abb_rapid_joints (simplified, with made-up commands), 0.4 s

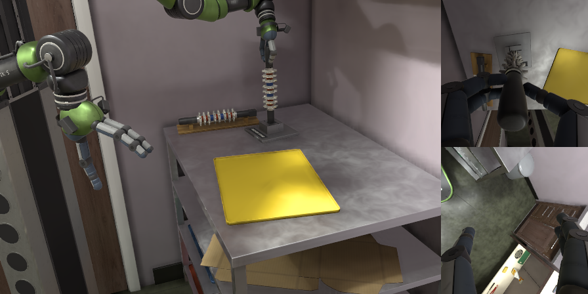R joints 4 -35 141 0 -110 1, 304 -238 1080, 57 -6 -82, 82 -7 57, 126, tips 0 -75 146, 12 74 147, -12 74 147. L joints 52 41 51 37 -111 68, 488 649 1076, 0 0 -100, 39 -92 0, 20, tips 0 19 128, 12 -19 130, -12 -18 130. Torso joints 835. Base. Camera 699 -939 1435, -24 89 -39, 97 22 -7
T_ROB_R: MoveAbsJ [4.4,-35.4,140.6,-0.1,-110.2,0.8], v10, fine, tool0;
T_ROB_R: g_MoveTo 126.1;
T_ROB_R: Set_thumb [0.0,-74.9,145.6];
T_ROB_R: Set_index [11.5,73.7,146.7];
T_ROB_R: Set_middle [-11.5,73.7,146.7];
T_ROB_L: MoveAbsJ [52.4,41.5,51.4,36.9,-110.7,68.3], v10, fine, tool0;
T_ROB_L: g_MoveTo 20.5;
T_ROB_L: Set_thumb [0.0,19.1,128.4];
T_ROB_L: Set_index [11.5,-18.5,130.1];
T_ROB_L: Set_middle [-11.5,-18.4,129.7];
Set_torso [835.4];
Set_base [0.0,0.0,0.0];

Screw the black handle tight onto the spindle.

T_ROB_R: MoveAbsJ [4.5,-35.5,140.6,-0.1,-110.2,0.8], v10, fine, tool0;
T_ROB_R: Set_index [11.5,73.6,146.8];
T_ROB_R: Set_middle [-11.5,73.6,146.8];
T_ROB_L: MoveAbsJ [52.4,41.6,51.3,36.9,-111.1,68.1], v10, fine, tool0;
T_ROB_L: g_MoveTo 17.5;
T_ROB_L: Set_thumb [0.0,18.7,128.5];
T_ROB_L: Set_middle [-11.5,-18.3,129.8];
Set_base [0.0,-0.1,0.0];
